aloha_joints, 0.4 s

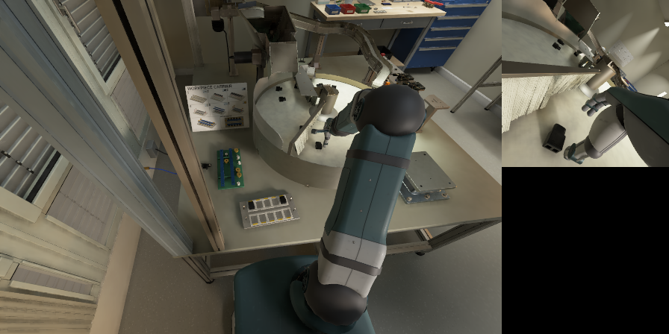R joints 22 38 100 -4 -2, 663 -232 277, 14 -8 -99, 92 -35 15, 70, tips 15 4 125, 24 89 125, 7 89 125. Torso joints 724. Base. Camera 15 167 919, 62 -5 -79, -8 -100 0
[0.388, 0.657, 1.748, -0.063, -0.033, 0.73, 0.015, 0.004, 0.125, 0.024, 0.089, 0.125, 0.007, 0.089, 0.125, 0.724, 0.000, 0.000, 0.000]

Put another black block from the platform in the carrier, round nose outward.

[0.354, 0.651, 1.668, 0.201, -0.128, 0.72, 0.015, 0.004, 0.125, 0.024, 0.089, 0.125, 0.007, 0.090, 0.125, 0.724, 0.000, 0.000, 0.000]
